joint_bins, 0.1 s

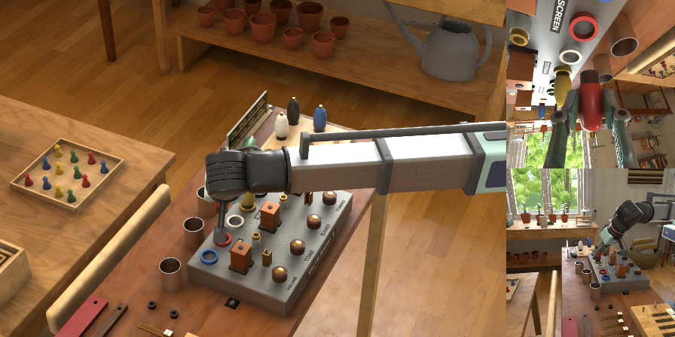R joints -35 92 136 140 -38 -92 -83, 730 309 141, 35 -51 -78, 88 47 9, 30. Torso joints 637. Base. Camera 132 1300 1204, 36 -67 -65, -89 -46 -1

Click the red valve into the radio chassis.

126 125 129 129 126 128 131 3 128 128 128 128
